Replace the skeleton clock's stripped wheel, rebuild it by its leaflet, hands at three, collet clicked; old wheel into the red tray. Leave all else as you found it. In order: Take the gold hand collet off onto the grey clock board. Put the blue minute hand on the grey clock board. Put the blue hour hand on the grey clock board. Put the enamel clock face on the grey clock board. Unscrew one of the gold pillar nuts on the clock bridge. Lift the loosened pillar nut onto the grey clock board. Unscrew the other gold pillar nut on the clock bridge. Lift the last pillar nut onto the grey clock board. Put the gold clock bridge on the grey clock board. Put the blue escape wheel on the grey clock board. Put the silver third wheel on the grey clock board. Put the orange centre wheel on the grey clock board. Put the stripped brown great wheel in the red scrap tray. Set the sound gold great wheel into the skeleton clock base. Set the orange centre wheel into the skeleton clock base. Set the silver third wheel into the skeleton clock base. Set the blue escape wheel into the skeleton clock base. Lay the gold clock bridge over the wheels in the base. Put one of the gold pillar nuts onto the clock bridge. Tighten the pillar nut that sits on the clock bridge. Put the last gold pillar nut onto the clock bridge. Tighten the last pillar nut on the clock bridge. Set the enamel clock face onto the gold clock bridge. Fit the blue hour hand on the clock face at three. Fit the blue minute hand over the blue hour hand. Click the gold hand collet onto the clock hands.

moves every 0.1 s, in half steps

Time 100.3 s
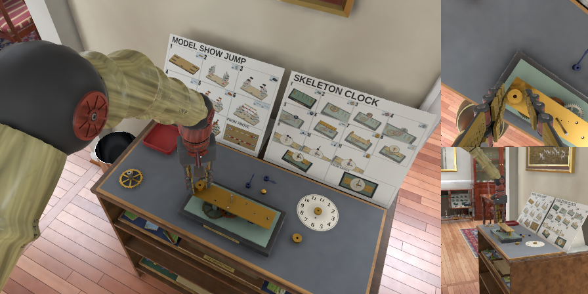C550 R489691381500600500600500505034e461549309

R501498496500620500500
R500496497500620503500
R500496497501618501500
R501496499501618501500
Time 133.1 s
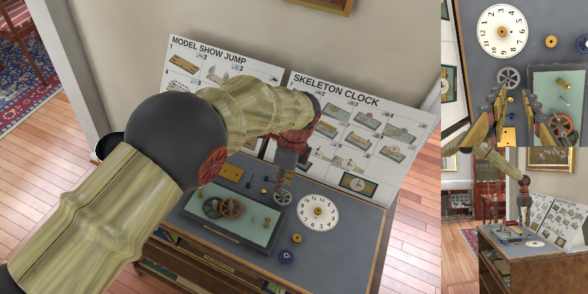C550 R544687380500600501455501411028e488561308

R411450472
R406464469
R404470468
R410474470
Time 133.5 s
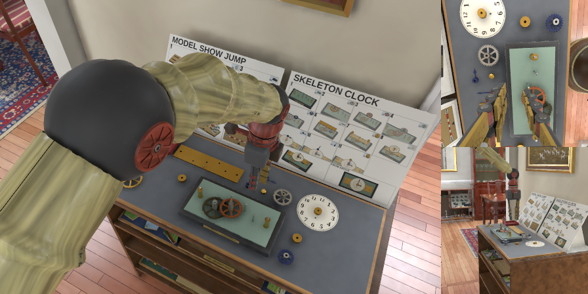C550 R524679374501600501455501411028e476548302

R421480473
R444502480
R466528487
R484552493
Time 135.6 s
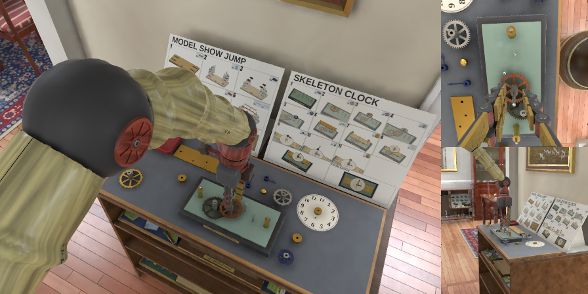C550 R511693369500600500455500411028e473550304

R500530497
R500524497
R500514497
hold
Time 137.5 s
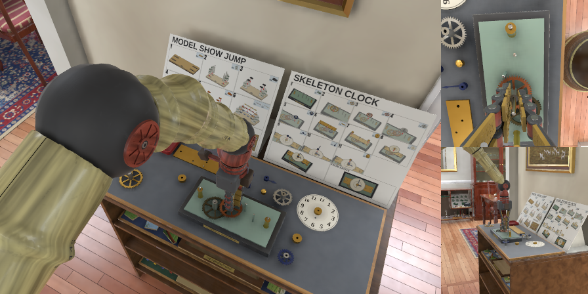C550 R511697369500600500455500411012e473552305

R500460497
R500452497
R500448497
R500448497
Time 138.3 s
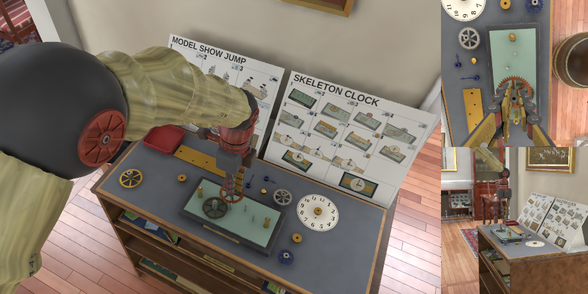C550 R511676370501600501455501411012e469542298

R482458502
R466474507
R444498513
R423520518
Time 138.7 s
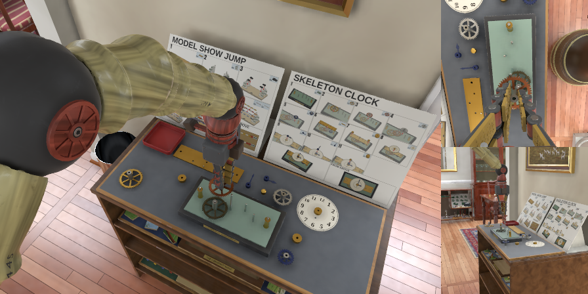C550 R504673371501600500455501411012e465539297

R412532521
R406532524
R403534521
R404536520
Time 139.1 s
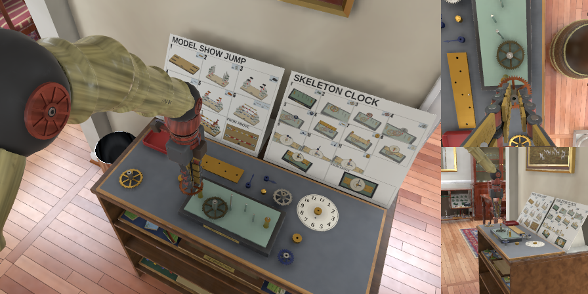C550 R482682377501600500455500411012e456541302

R411548518
R423560518502498504500
R445572514
R466576507501500501500
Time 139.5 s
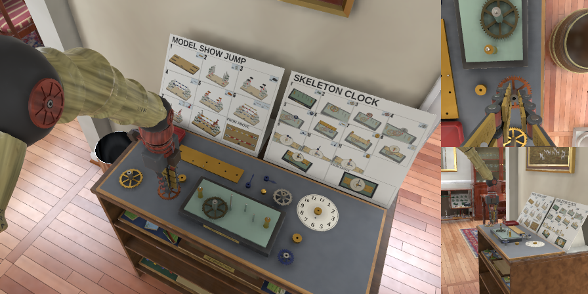C550 R467696381500600499455500411012e451548310

R484562502
R497542500
R503524497
R501514496
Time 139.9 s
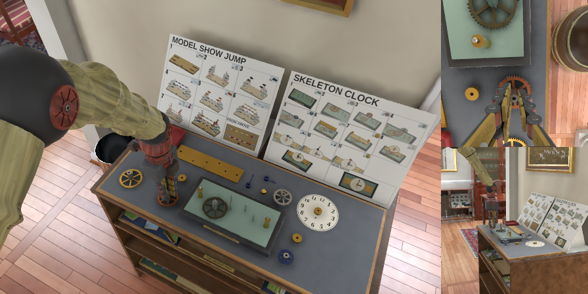C550 R466705381500600500455500411012e450554315

R500504497
hold
hold
R501498499500500500516
hold
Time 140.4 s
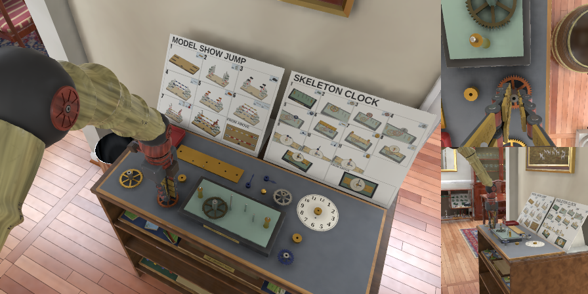C550 R465706381500600500455500411012e450555315

hold
hold
hold
hold
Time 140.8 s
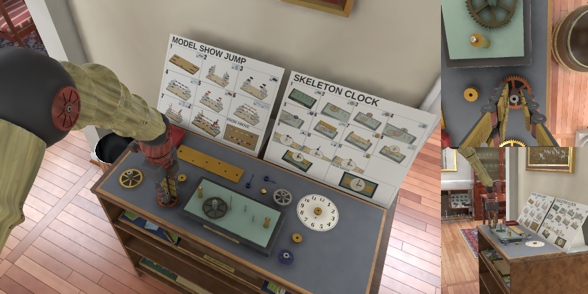C550 R465706381500600500455500411024e451555316

hold
hold
R501490496
R501478496
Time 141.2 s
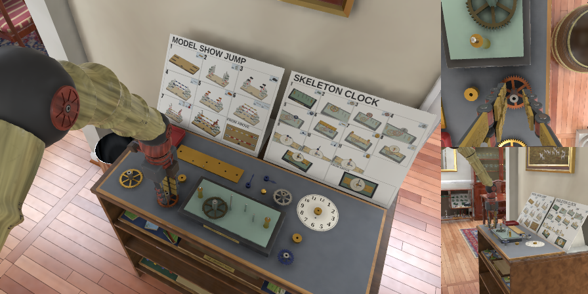C550 R465705381500600500455500411028e450555315

R504458496
R508434494
R528424488
R553430481
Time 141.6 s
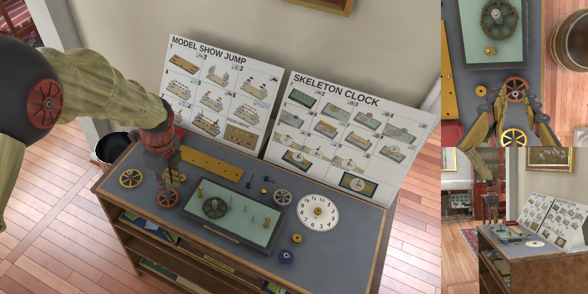C550 R470692380501600501455501411028e451547309

R578448475
R595464469
R599476467
R595480469
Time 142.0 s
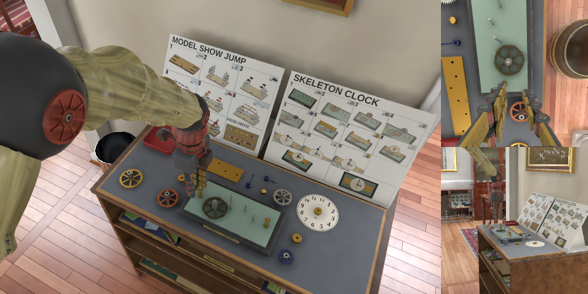C550 R487686375500600500455500411028e459543303

R580492474
R557512480
R532526486
R513528495
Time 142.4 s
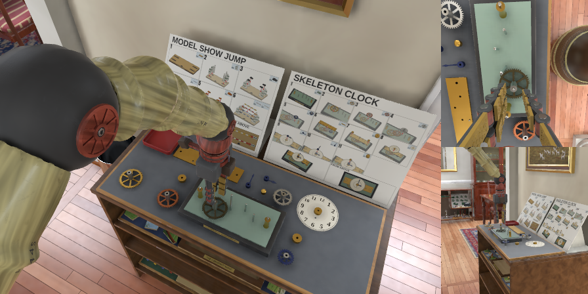C550 R500689370499600500455500411028e466545302

R503518500
hold
hold
hold
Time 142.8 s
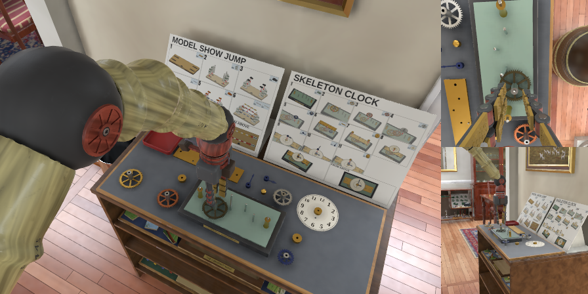C550 R500690371500600500455500411028e466547303

hold
R500506497
R500516497
R500526497
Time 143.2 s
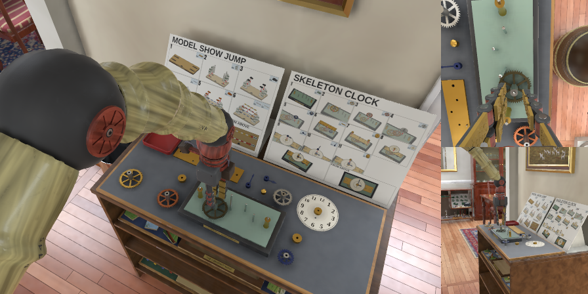C550 R500693371500600500455500411028e467548304

R500530497
R498524496
R500512497
R500502497
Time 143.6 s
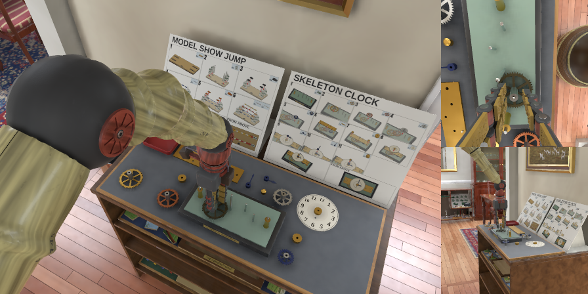C550 R500698371500600500455500411028e468551306

hold
hold
R501498499500500500479
hold
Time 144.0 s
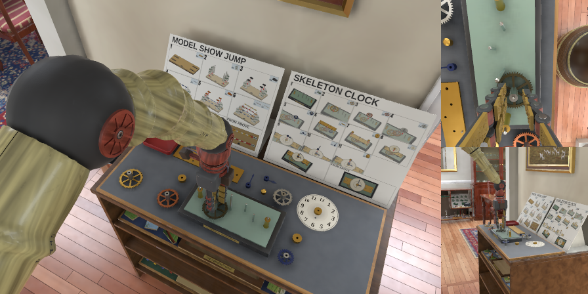C550 R500698370500600500455500411028e468551306

hold
hold
hold
hold
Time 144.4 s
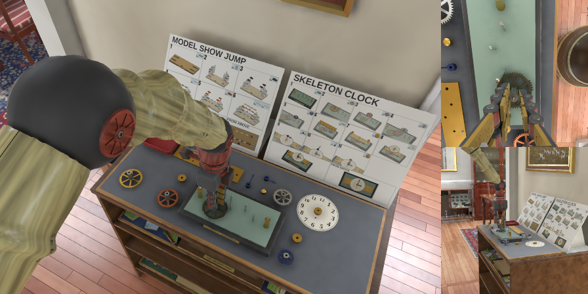C550 R500698371500600500455500411015e468551306

hold
hold
hold
hold
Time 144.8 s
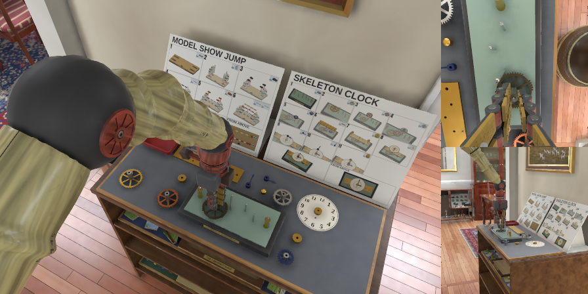C550 R500698371500600500455500411011e468551306

hold
hold
R500484497
R500472497
R500460497
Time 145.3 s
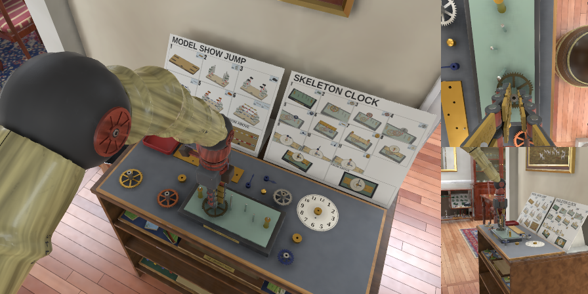C550 R500695371500600500455500411011e467549305

R501454496
R500448497
R497448500
R490452513
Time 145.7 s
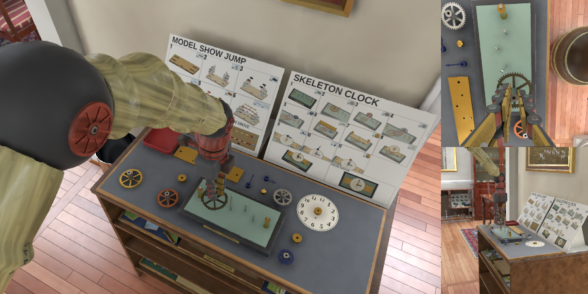C550 R500686371500600500455500411011e465544301

R481462532
R465482555
R451498572
R445504582
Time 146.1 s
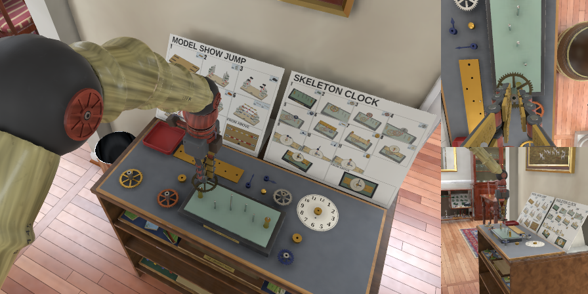C550 R491682384500600499455499411011e461546306

R443502584
R445502585
R445502585
R445502585
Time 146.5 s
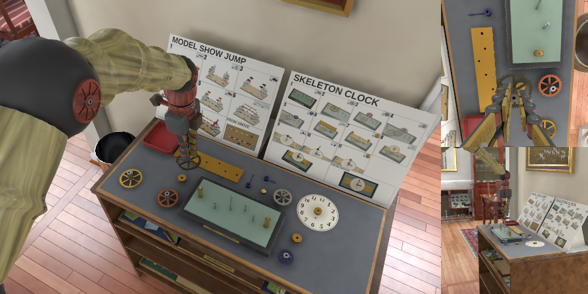C550 R479683403501600499455499411011e456554318

R445502585
R445504585
R445504585
R445504585
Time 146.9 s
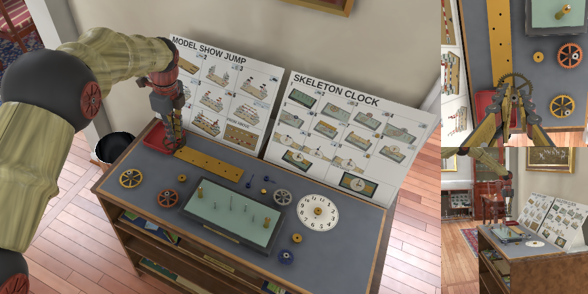C550 R467685423501600499455499411011e450565329

R445504582
R447512577
R455524568
R469542548
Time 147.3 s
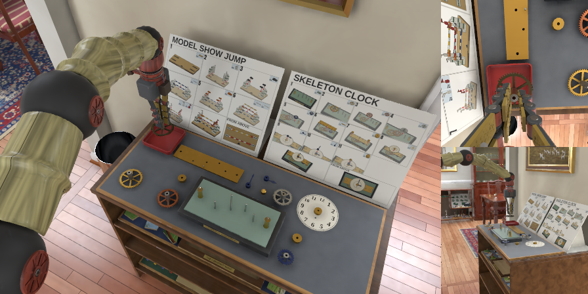C550 R456689439501600499455499411011e445581340

R484552526
R493544507
R500526497
R503508494
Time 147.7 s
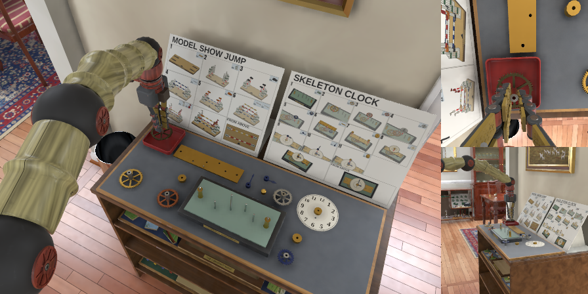C550 R455698442500600500455500411011e444590343

R501500496501500501500
hold
hold
R501504496
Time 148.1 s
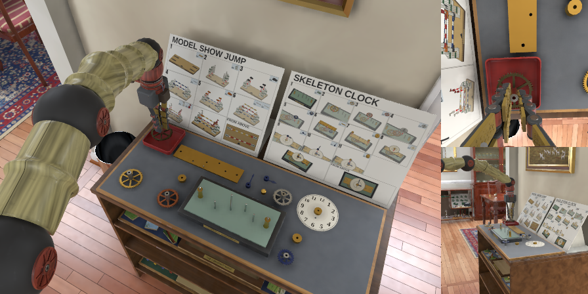C550 R454699442500600500455500411011e444590343

R501512496
R501520496
R501522496
R501518496
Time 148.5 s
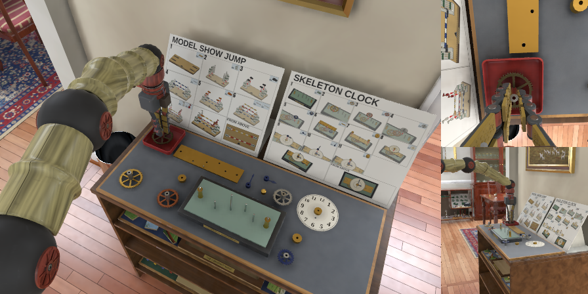C550 R455703442500600500455500411011e444593344

R500510497500500500516
hold
hold
hold
